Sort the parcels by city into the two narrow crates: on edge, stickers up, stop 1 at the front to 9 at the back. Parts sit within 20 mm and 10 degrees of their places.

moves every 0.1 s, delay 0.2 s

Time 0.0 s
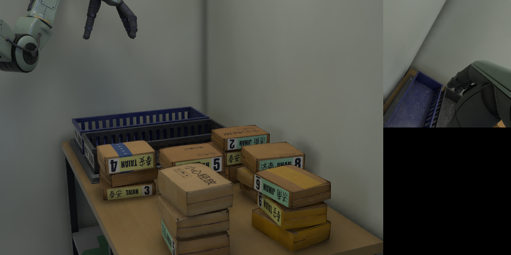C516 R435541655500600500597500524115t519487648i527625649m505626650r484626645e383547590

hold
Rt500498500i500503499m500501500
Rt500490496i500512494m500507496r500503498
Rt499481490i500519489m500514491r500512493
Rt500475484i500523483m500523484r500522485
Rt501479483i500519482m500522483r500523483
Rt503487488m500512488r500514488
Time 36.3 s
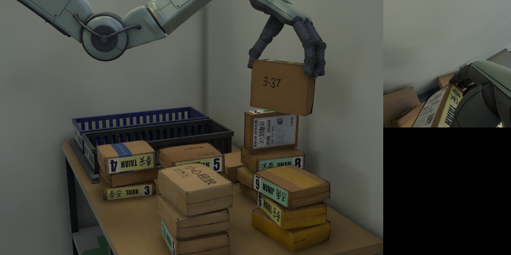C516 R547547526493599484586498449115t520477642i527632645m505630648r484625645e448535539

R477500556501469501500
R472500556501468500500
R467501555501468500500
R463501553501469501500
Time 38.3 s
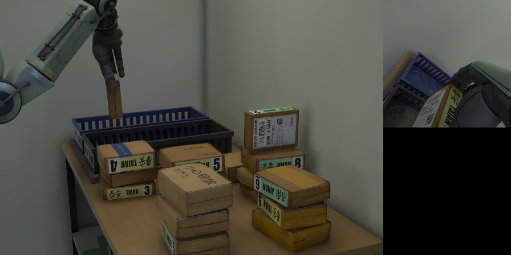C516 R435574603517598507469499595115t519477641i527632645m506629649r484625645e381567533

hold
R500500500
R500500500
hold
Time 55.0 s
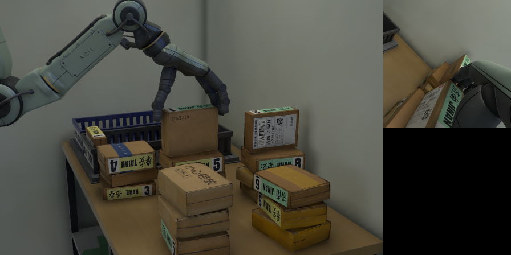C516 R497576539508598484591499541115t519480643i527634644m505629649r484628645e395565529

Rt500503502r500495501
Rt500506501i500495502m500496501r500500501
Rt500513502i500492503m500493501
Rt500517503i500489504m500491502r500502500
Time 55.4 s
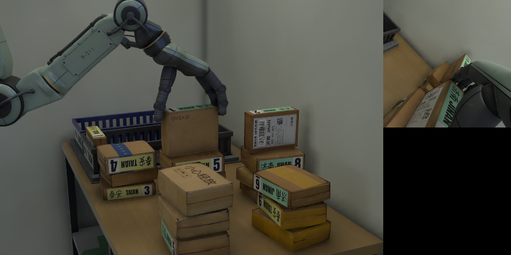C516 R497576539508598484591500541115t520483645i527633644m505630648r484625646e395565529

Rt500514503
Ri500490503m500490502r500499499
Rt499512503
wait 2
R499495500
R498488502500499500500
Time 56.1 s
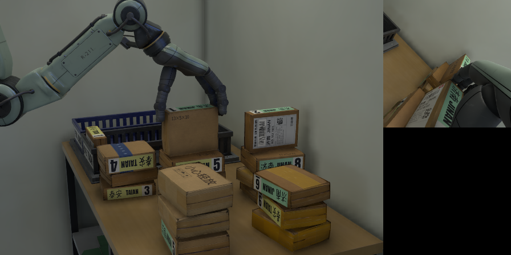C516 R497576539508598484591499541115t520485646i527630645m505628649r484625645e395565529

R494481510500496500500
R486478520500492500500
R476484533500487500500
R468493543500483500500
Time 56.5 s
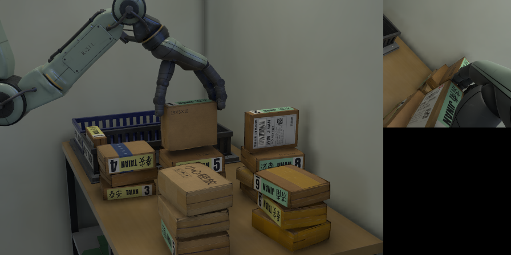C516 R495570542508598485589499545115t520486646i527630645m505629649r484625645e397565530

R464498549500480501500
R463499551501479501500
R463500551501479501500
R463500550501480501500t498511502m501489502
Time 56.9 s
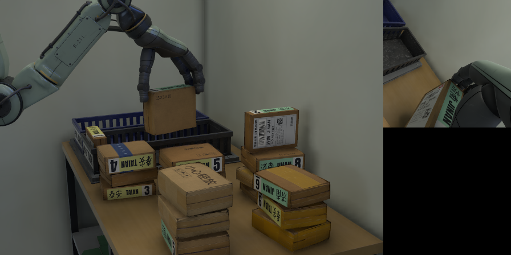C516 R478567564513598488571499570115t520486646i527631645m505629649r484625645e390566532

R463499550501479500500
R463499551501479500500
R463500551501479501500
R464499551501479501500
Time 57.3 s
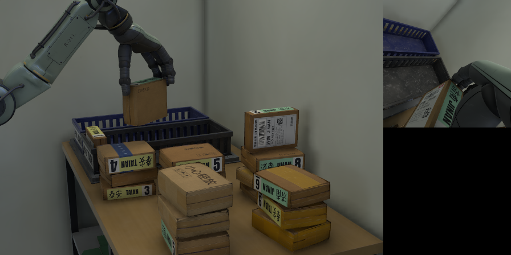C516 R462567586517598492546500589115t520487646i527631645m506629649r484625645e385567534

R464499551501479501500
R463499551501479501500
R463500550501479501500
R464500551502479501500
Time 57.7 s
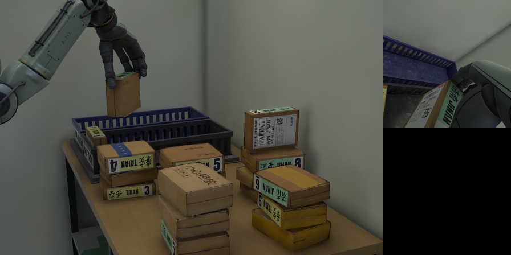C516 R447567605518598496520500598115t520487646i527631645m506629649r484625645e385566538

R464500551502479501500
R464503551501480501500
R465513549501480501500t497510501
R468521545501482501500
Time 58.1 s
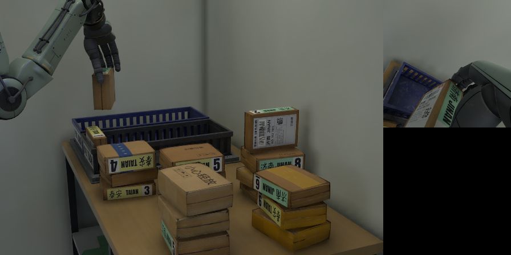C516 R429568630517598502485500599115t520487646i527631645m506629649r484625645e388565547

R476520533502487501500
R485514520502491500500
R494507509
R499502503501499501500
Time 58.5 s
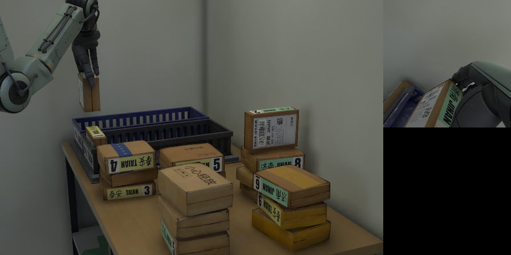C516 R417576645516598506464500593115t519488647i527631645m506630649r484625645e387564551

Rt498508501i500490503m500487501
hold
hold
R500502499
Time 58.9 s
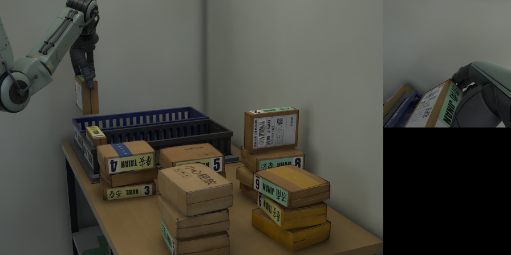C516 R417577646515599507463499593115t519488646i528631645m506630649r484625645e387564552

R501505499500500499500
R501513500
R501521500500500499500
R501527500
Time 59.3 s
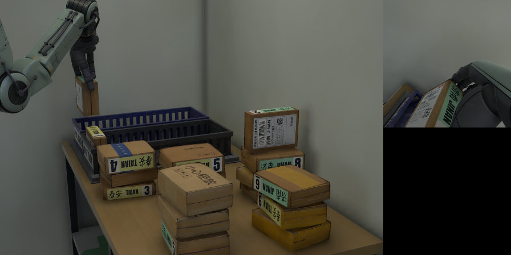C516 R417580646516598507463499593115t519488646i528631645m506630649r484625645e386564550

R501530500
R500531499
R500531500
R500530500
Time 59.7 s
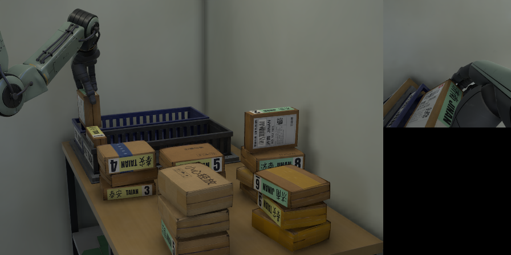C516 R418593646517598507463500593115t519488646i528631645m506630649r484625645e384566545

R499527499
R497520498t499508501m500487502
R494512498
R494505498
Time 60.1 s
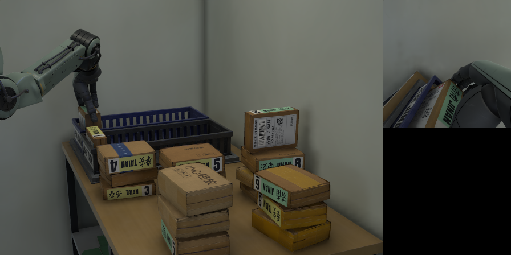C516 R417605645517598507463500593115t520488646i528631645m506630649r484625645e382566542

R495501498
R497501499
hold
R499502499
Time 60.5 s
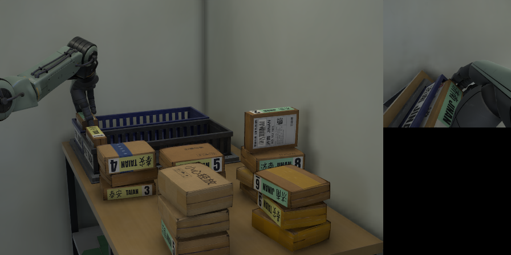C516 R415607645517598507463499593115t520487646i528631645m505630649r484625645e380567540

hold
hold
R500502500t499506501i500493503m500490502
R500501500t500502501i500498501m500497501
R500500500t500500499i500500499m500501500
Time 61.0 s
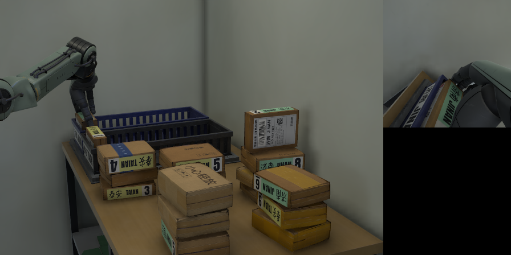C516 R415607645517598507463499593115t520487646i528631645m505629649r484625645e380567540

R499500501t500501500i500500499m500501499r500501500
R499499501t500501500i500501499m500501499r500502500
R500498501i500501499m500501499r500502500
Rt500498499i500503498m500503498r500504499
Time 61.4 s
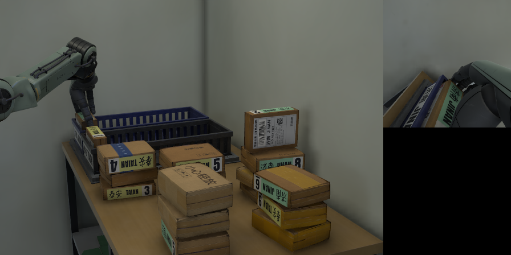C516 R415607645517598507463499593115t520484645i527633644m505632648r484627645e380567540

Rt499491495i500508495m500507494r500507496
Rt498489494i500509495m500507494r500509495
Rt500494496i500505497m500504497r500508494
R500499500i500501500r500505497
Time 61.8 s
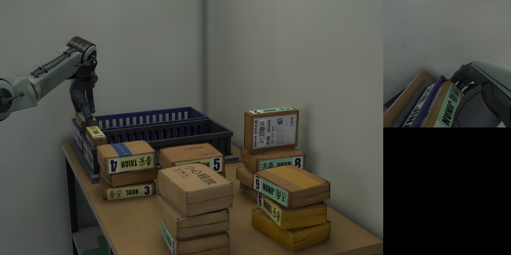C516 R415607645517598507463499593115t519475640i528641639m505638642r484635641e380566541

R500492500t501501501i500498502m500499501
R500483500i500498502
R500470500i500497502
R503459498500501500500i500497502
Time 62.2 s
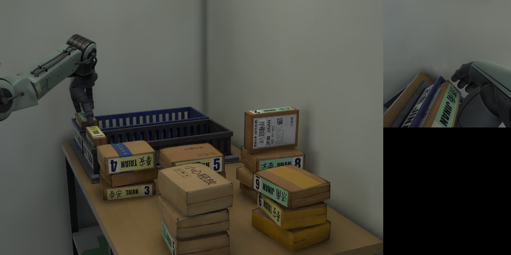C516 R415601645517598507463499593115t520475641i528640640m505638643r484638639e381566541

R514453491500505500500
R526451482499509500500
R539452472499514501500
R549457465500517501500
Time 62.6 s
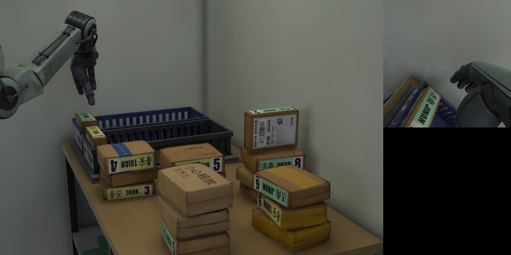C516 R421583641518598506470499595115t520475641i527637642m505638643r484638639e384566545

R554469462500519500500
R555482461499519500500t500498498i500502498m500502498r500502498
R555492461498519500500t498496497i500504497m500503497r500504497
R555498462499520500500t500498499i500502499m500502499r500502499
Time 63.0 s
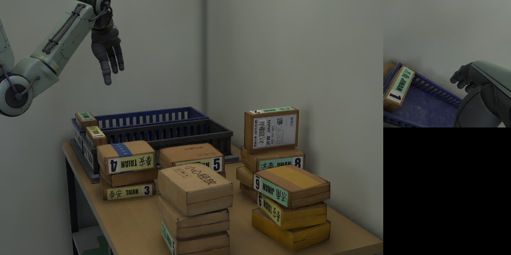C516 R447569623517598502500498600115t520475640i528638641m505639642r484639638e391564546

R555501461499520499500t500495497i500504497m500504497r500504497
R555501461499519499500t501494497i500506495m500506495r500505495
R555500461499519499500
R555500461499520499500t500496498
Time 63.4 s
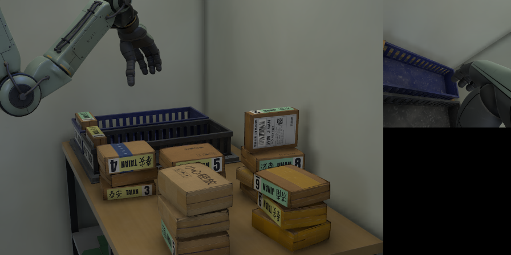C516 R471568607517599496529499596115t520469637i528644636m505644637r484645633e398564544

R555500461499520500500t500498499
R556500461499519499500
R555500461500519499500
R555500460500520499500
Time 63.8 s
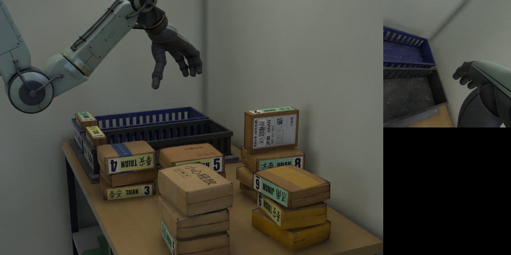C516 R495568590514599491556500583115t520466635i528646635m505646636r484646631e407561543

R556500460499520499500
R556501461499519499500
R555501461499519499500
R555501461500519498500
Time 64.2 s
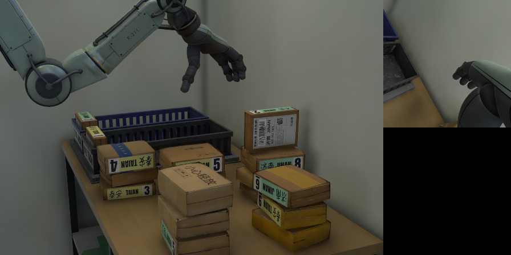C516 R520569573510599487578500563115t520466635i528646635m505646636r484646631e420556541

R553504462500519498500
R549508464499518499500
R537511473499513499500
R524511482500508498500
